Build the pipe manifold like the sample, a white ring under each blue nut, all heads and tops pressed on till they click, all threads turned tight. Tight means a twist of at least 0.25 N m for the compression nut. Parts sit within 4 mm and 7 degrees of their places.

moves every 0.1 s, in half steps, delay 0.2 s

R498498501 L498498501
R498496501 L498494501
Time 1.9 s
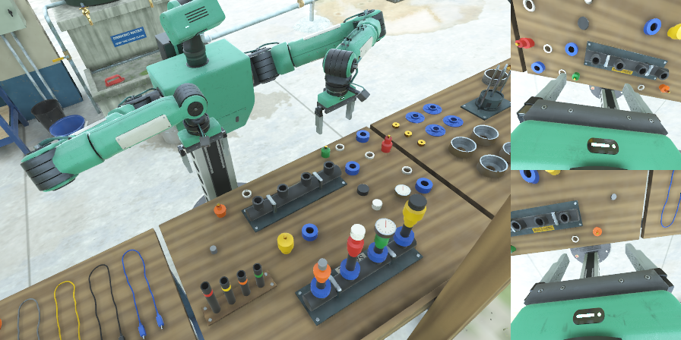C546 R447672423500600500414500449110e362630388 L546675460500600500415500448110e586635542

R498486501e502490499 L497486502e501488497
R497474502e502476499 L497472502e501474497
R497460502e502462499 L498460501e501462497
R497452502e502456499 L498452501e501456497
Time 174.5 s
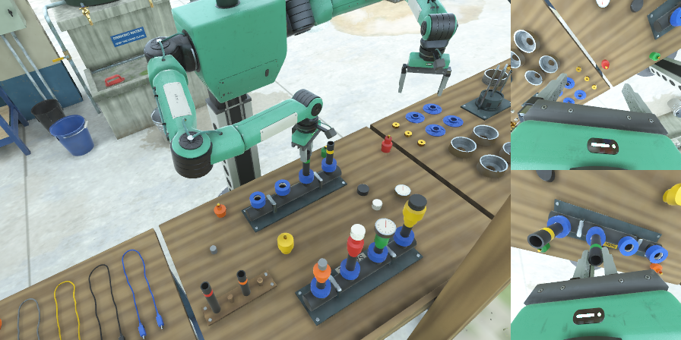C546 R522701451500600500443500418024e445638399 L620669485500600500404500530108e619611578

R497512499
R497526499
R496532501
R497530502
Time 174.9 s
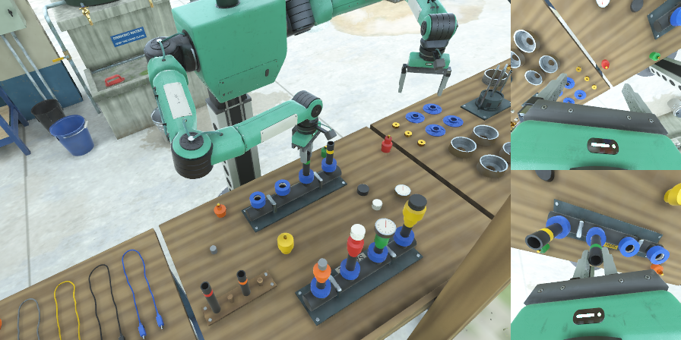C546 R522703451500600500443500418024e445639399 L620669485500600500404500530108e619611579

R497524502
R497518499
R497508499
hold
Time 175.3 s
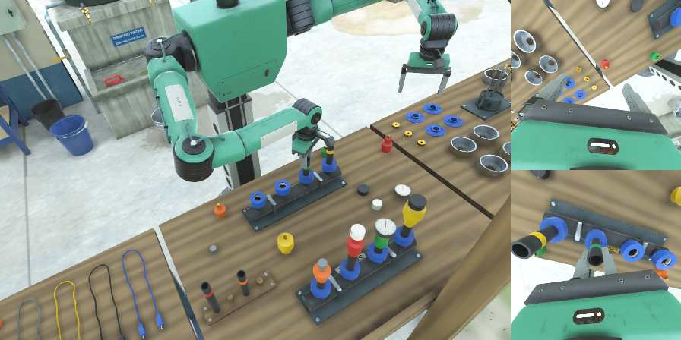C546 R522709451500600500442500418024e445642399 L620669485500600500404500530108e619611578

hold
R497498499
hold
hold
hold
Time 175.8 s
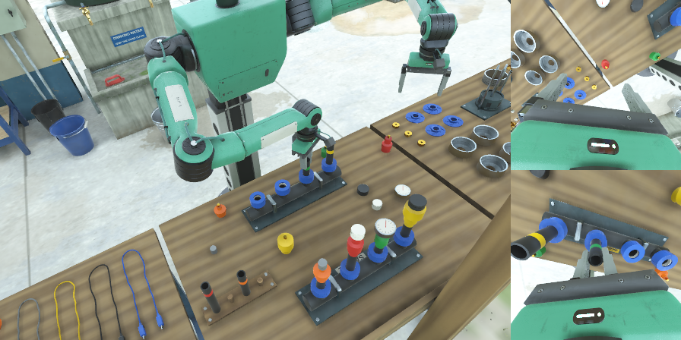C546 R522709451500600500443500418024e445643399 L620669485500600500404500530108e619611578

R498498501500500500540
R498498501500500500540
R497498502500500500538
hold
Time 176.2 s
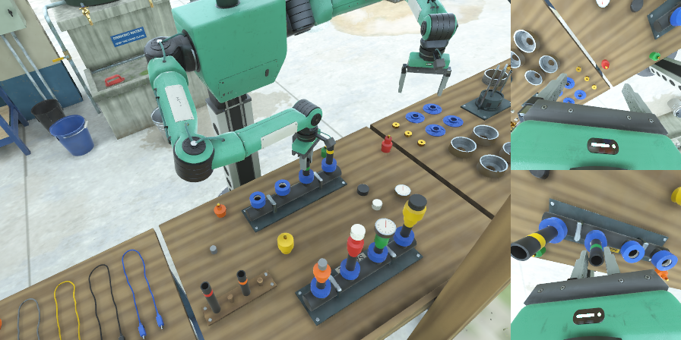C546 R522709451500600500443500418041e445643399 L620669485500600500404500530108e619611578

R497500499
R496508501505500507500
R497516502510500515500
R495522503519500524500
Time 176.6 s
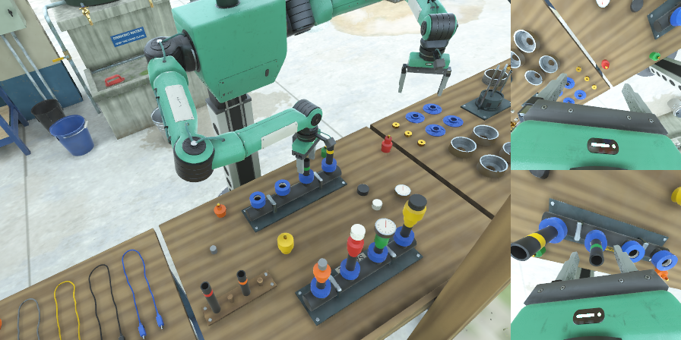C546 R522709451499600500443500418068e445643400 L620669485500600500404500530108e619611578

R495524503524500532500
R494524502526500538500
R494522502526500538500
R494524502525502536500
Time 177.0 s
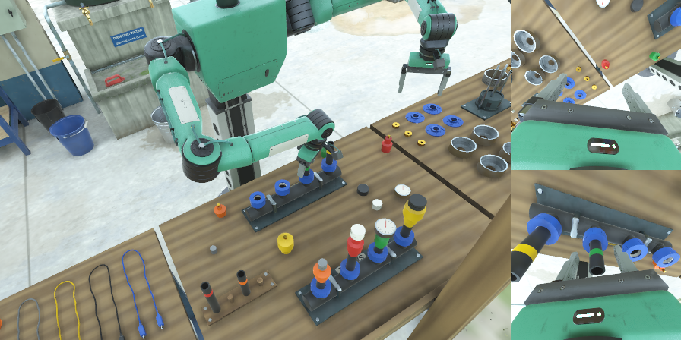C546 R522714451479597515443500418068e449646402 L620669485500600500404500530108e619611578

R496526501522502531500
R496530501514500520500
R496534501505500507494
R496524501500500500500
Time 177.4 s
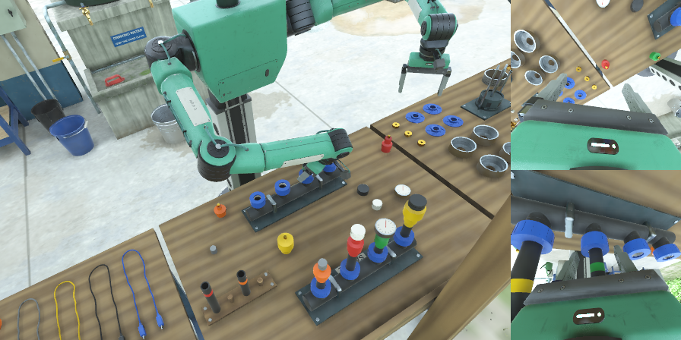C546 R521720451456584531442500418068e457652407 L620669485500600500404500530108e619611578

R496508501499500498485
hold
hold
hold
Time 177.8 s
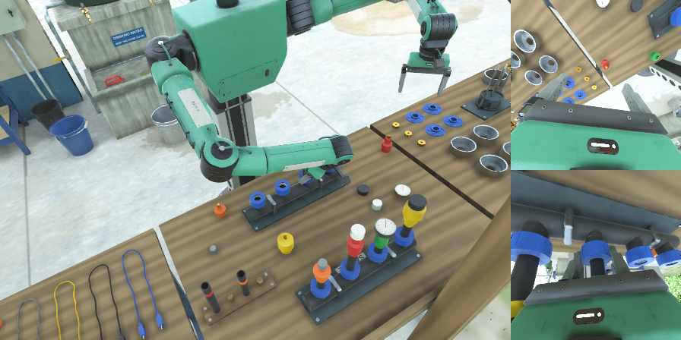C546 R521724452455584532442500418052e458656409 L620669485500600500404500530108e619611579

R496498498498500501494
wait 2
R497498499500508500500
R497498499500516500500
R497498499500526500500
R497498499500532500500
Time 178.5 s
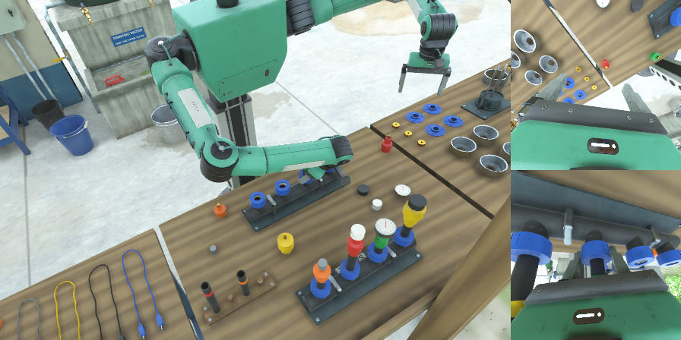C546 R521724452456584533441500420052e458656409 L620669485500600500404500530108e619611578

R497498499500534500500
R497498499500534500500
R497498499500534500500
R497498499500534500500
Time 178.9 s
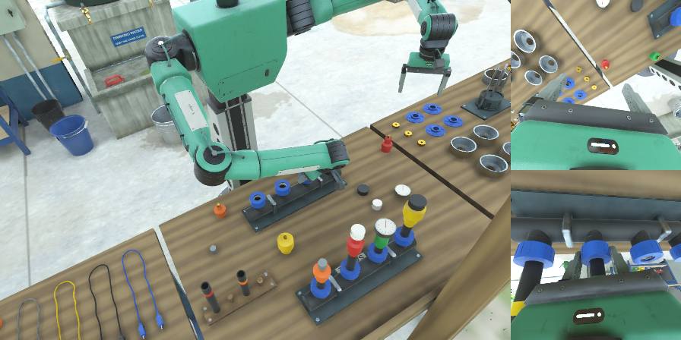C546 R521724452464583541425500434052e453657407 L620669485500600500404500530108e619611578

R497498499500534500500
R497498499499534498500
R497498499499534498500
R497498499499534498500
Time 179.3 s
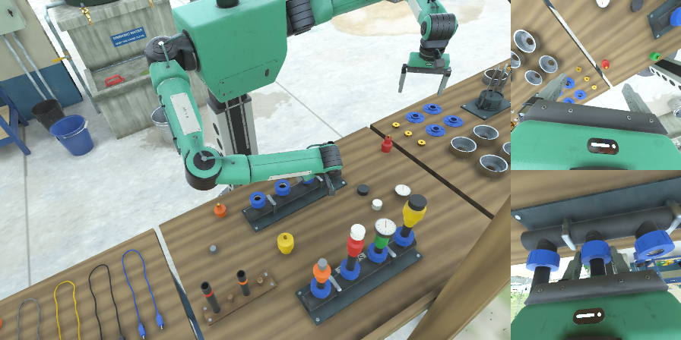C546 R522724452475583549411500454052e446659405 L620669485500600500404500530108e619611578

R497500499499532498500
R497498499499530498500
R497498499499524498500
R497498499499520498500
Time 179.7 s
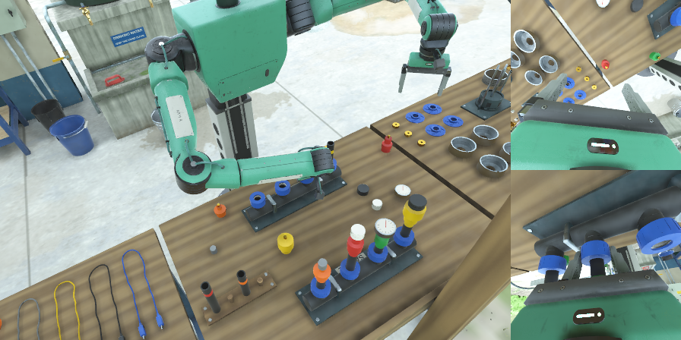C546 R522724452487583553403500476052e439661404 L620669485500600500404500530108e619611578

R497498499499518498500
R497498499499514498500
R497498499500510500500
hold
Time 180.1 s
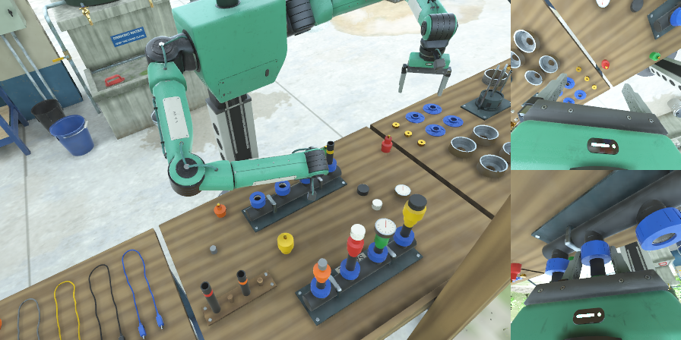C546 R522724452494584555400500490052e435662403 L620669485500600500404500530108e619611579

hold
R497498499500506500516
hold
hold
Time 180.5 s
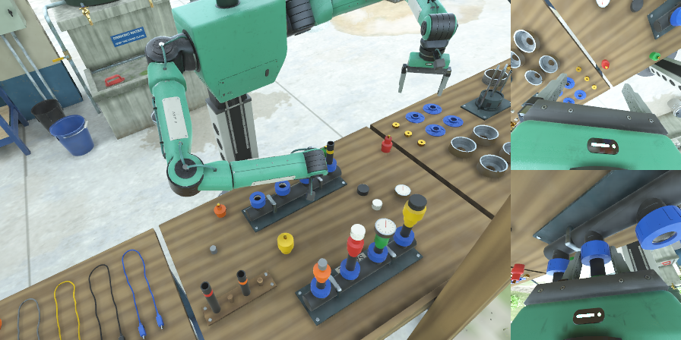C546 R522724452495584555400500492052e435662403 L620669485500600500404500530108e619611579

hold
hold
hold
hold
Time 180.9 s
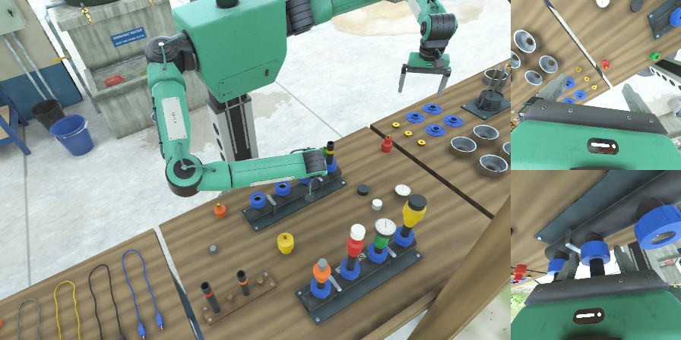C546 R522724452496584555400499494068e434662403 L620669485500600500405500530108e619611578

R496478501
R496452501
R498418501
R497398499499500498497
R486398483496498498500
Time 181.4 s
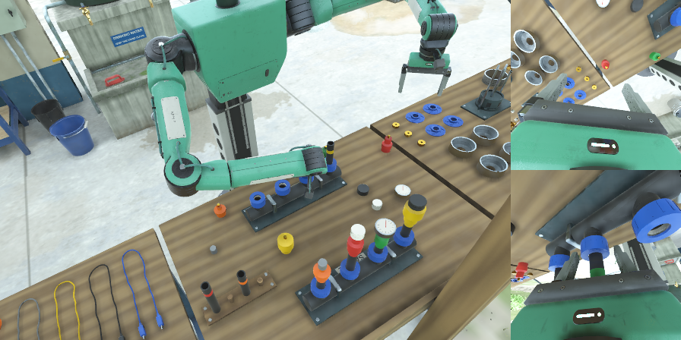C546 R522721452497584555400499495068e433660402 L620669485500600500404500530108e619611579

R468414461494494499500
R447440434493492500500e456450479
R430464410488490501494e438452480
R421484396486488500500
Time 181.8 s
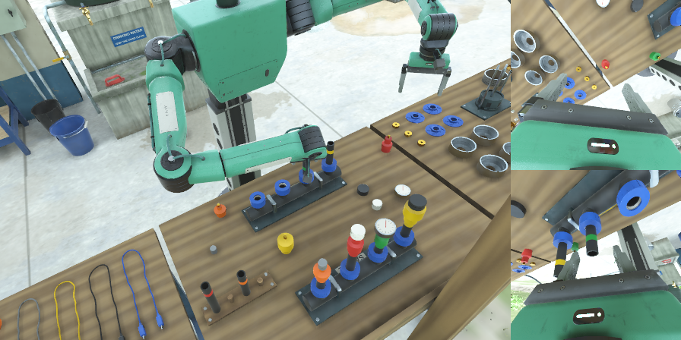C546 R520702449497585553400500494065e430649397 L620669486500600500404500530108e619611579

R419494393484486499496
R419500393483486497500
R421502392483486497496
R421502392481486496500
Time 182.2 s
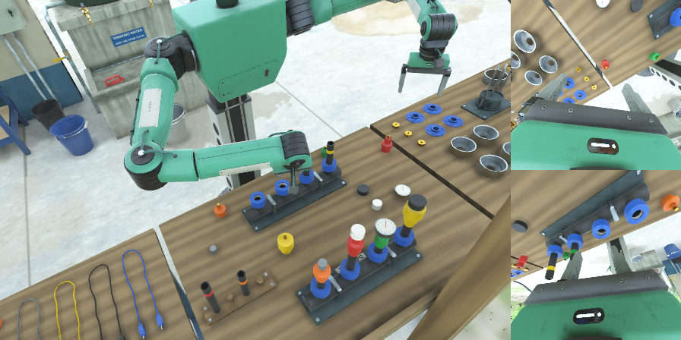C546 R504695426493590543401500485055e415641394 L620669485500600500404500530108e619611579

R421502392481484496496
R421500392481484496500
R421500392482484495500e438476509
R422500394481486494500
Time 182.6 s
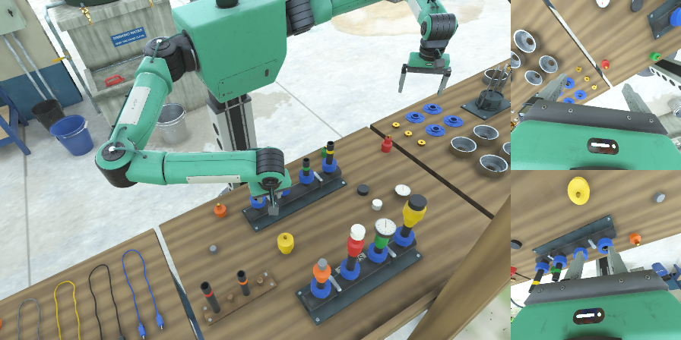C546 R488696403492595530403500474047e399637394 L620669485500600500404500530108e619611579

R421500392481486494500
R422500394482486495500
R423500392484486494497
R423500392484488494497
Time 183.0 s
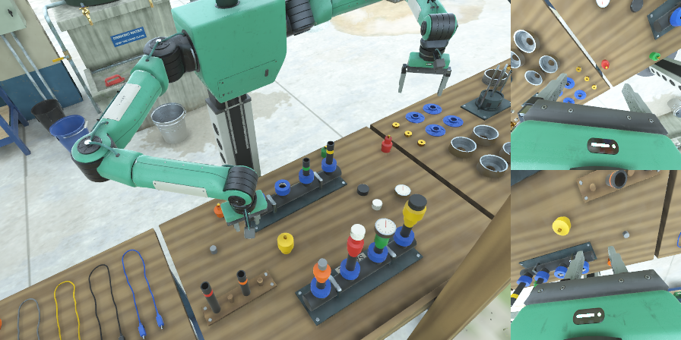C546 R472697380494598516407500464047e385633397 L620669485500600500404500530108e619611579

R423502395485488493500
R428504402487490495500
R435508413489492495500
R456516440493494497500
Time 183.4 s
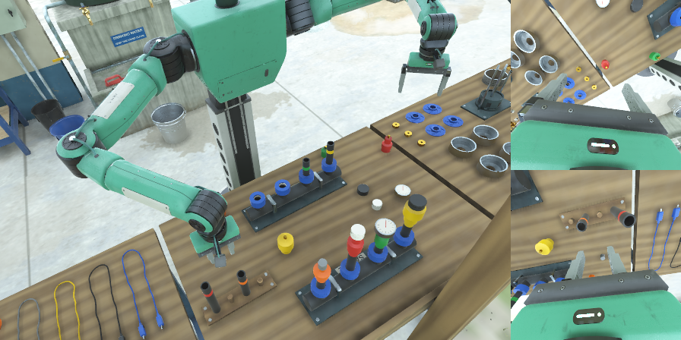C546 R456697357498600505411500455044e376632400 L620669485500600500404500530108e619611579

R476524468
R493518490497498499500
hold
R499498503
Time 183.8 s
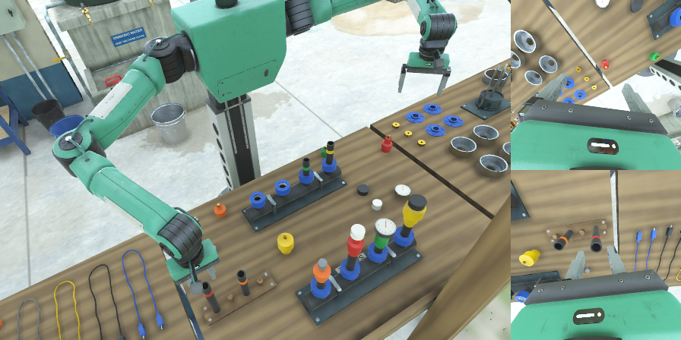C546 R446701343500600501413500451044e374633401 L620669485500600500404500530108e619611579

hold
hold
hold
hold
